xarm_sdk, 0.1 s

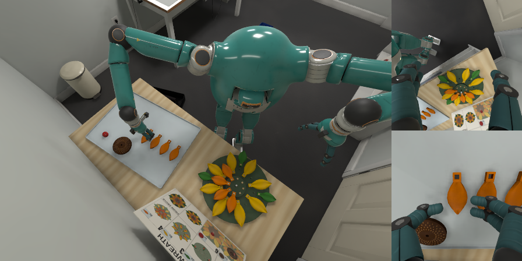R 296 -525 817, 0 0 -100, 38 93 -1, 46, tips 0 -32 130, 12 31 131, -12 31 131. L 359 223 1059, 0 1 -100, 93 36 0, 126, tips 0 75 145, 12 -74 147, -12 -74 147. Base. Camera 651 -150 1711, -42 -10 -90, -13 99 -5
right.set_servo_cartesian([295.9, -525.1, 817.0, -179.7, -0.1, 157.7])
right.set_gripper_position(307)
right.move_thumb(0.0, -32.0, 129.7)
right.move_index(11.5, 30.6, 130.9)
right.move_middle(-11.5, 30.7, 130.8)
left.set_servo_cartesian([358.6, 223.4, 1058.7, -180.0, -0.5, 111.4])
left.set_gripper_position(850)
left.move_thumb(0.0, 75.1, 145.4)
left.move_index(11.5, -74.1, 146.5)
left.move_middle(-11.5, -74.1, 146.5)
base.move(0.0, 0.0, 0.0)

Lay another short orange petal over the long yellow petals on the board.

right.set_servo_cartesian([295.5, -524.1, 811.0, -179.7, -0.1, 156.7])
right.move_thumb(0.0, -32.2, 129.7)
right.move_index(11.5, 29.9, 130.9)
right.move_middle(-11.5, 30.5, 130.8)
left.set_servo_cartesian([358.7, 223.4, 1058.6, -180.0, -0.6, 111.4])
base.move(0.0, 0.1, 0.0)
